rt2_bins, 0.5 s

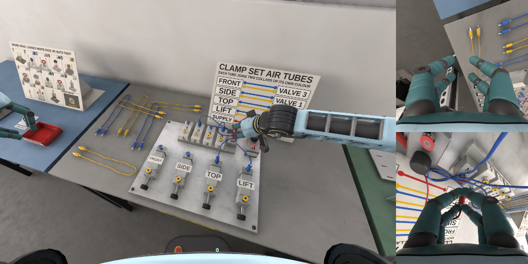R 510 -171 138, 54 21 -82, -39 92 -2, 0, tips 19 -5 131, 19 6 132, -19 6 133, -19 -10 133. L 441 547 234, -8 -12 -99, 83 -56 0, 25, tips 19 20 131, 19 -20 131, -19 -20 131, -19 20 131. Base. Head -1 52. Camera 129 0 611, 62 -1 -79, -1 -100 0

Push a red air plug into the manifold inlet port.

0 128 128 111 124 126 128 255 128 128 128 128 128 128 128 128 128 128 128 128 128 128 128 128 128 128 199 128 128 128 128 128 128 128 128 128 128 128 128 128 128 128 128 128
